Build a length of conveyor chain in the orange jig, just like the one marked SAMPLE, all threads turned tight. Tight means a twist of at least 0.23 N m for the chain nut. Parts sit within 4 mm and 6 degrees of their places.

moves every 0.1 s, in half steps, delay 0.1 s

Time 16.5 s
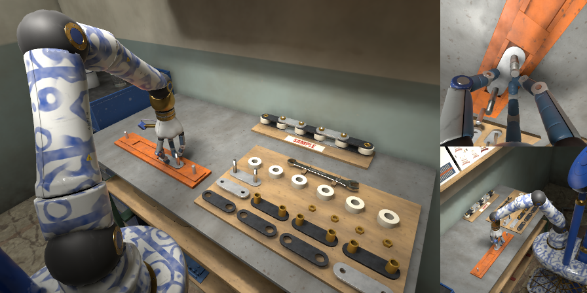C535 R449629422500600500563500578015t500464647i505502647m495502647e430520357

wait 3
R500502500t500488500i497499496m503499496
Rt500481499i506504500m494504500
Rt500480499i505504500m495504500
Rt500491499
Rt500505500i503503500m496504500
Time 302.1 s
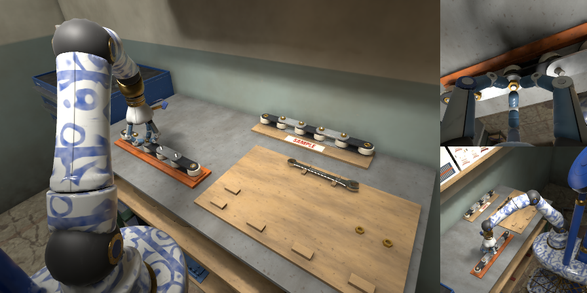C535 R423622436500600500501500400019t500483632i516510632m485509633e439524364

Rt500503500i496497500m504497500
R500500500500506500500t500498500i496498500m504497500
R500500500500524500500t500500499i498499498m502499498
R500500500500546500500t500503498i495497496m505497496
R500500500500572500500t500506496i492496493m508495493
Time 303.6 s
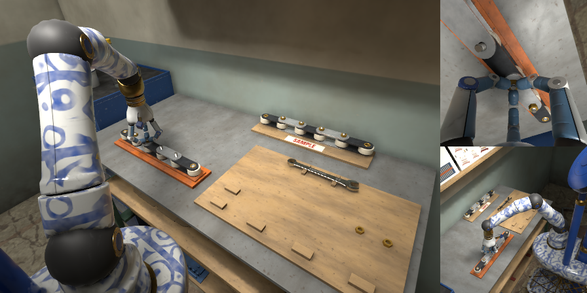C535 R424622436500600500410500543011t500486632i512507632m488507632e427524362

R500500500500602500500e473502499
R500500500500602500500
R498500500500602500500
R498500500500604502500
R498500498500604502500
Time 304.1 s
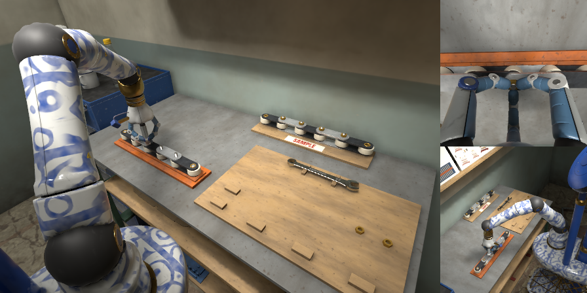C535 R424622436500600499485501599011t500486632i511507632m488507632e421525362

R498500498500602500500e469506497
R498500500500602500500
R498500500500602500500
R498500500500602500500
R498498498500602500500
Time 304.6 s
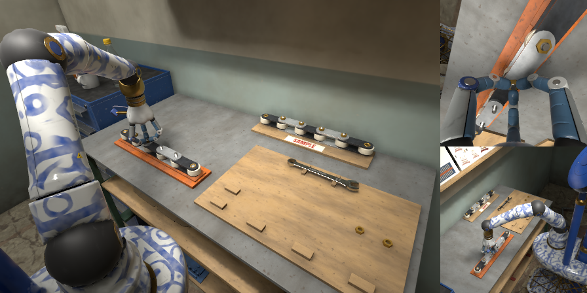C535 R424622436500600499575501567011t500486632i511507632m488507632e414527362

R498498498500602500500e469512497
R498500500500602500500
R496500501500602500500
R496500501500604500500
R496500501500604500500
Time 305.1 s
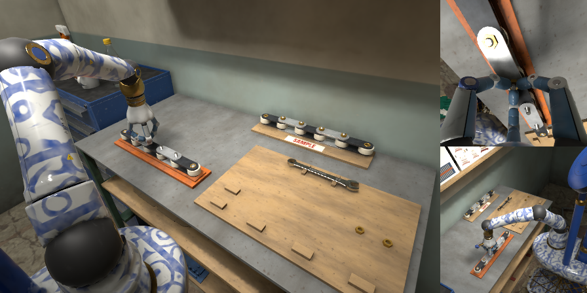C535 R424622436500600499597500474011t500487632i512507632m488507633e407531362

R496500501500602500500t500505497m509496494e467516500
R496500501500602500500
R496500501500602500500m509496494e466524502
R498500500500596500500e464528502
R498500500500558500500
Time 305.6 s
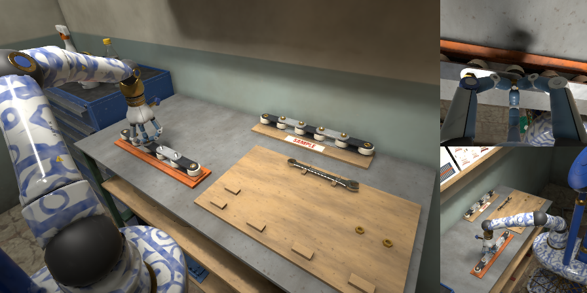C535 R424622436500600500532500405011t500487632i513508633m489508632e398536363

R498500500500520500500
hold
hold
R498500500500496500500t500503497i494495495m506497496
Rt500501499i498498499m502499499
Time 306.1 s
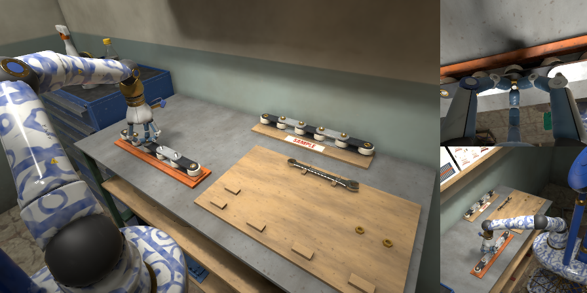C535 R424622436500600500515500401011t500487632i513508633m489508632e397537363

R498500500500494500500t500499500i501500500m499500500
R498500500500488500500t500498500i501501500m498501500
R500500500500472500500t500497500i502501500
R500500500500452500500t500497500i502501500m497502500
R500500500500430500500t500495500i504502499m495503500
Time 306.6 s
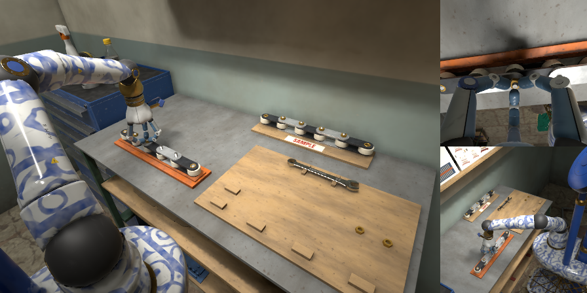C535 R423622436500600500531500405015t500485631i515509633m488508632e399535362

R502500500500412498500t500496501i504502500
R502500500500404498500t500497501m496501501e520486499
R500500498500404500500i501500500
R502500498500404500500
R502500500500404500500t500499500i499499500m499500500
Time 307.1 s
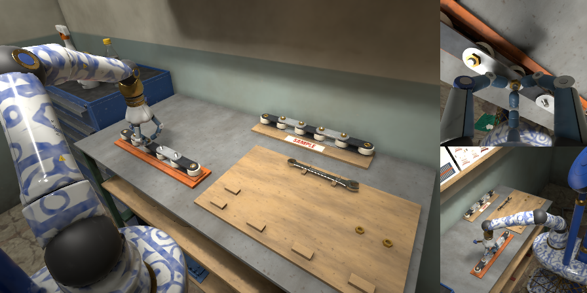C535 R423623436500600500592500461025t500480632i519511633m483510633e405531362

R500500500500404500500
R500500500500404500500
R502498500500404500500e520490499
R502498500500410500500
R500500500500444500500
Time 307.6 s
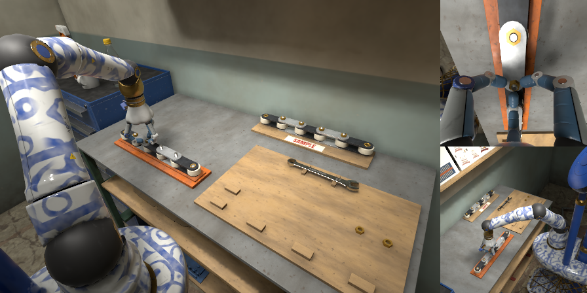C535 R423623436500600500587500550025t500479632i518510633m482510633e412528362

hold
R500500500500498500500
hold
hold
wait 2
R502500500500496500500
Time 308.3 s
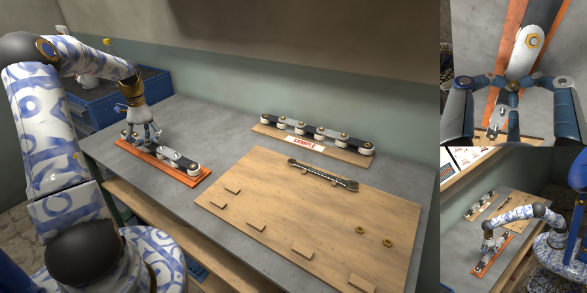C535 R423623436500600500578500563025t500479632i518510633m482510633e413527362

R504502499500492500500
R504502497500494500500
hold
hold
hold
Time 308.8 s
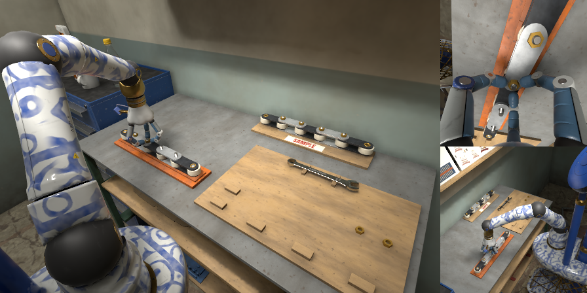C535 R424623436500600500575500566025t500479632i518510633m482510633e413527362

Rt500505500i496498500m505497500
hold
Ri496498500
Rt500504500i496497500m505497500
Rt500504500i496497500m505497500
Rt500499500i500500499
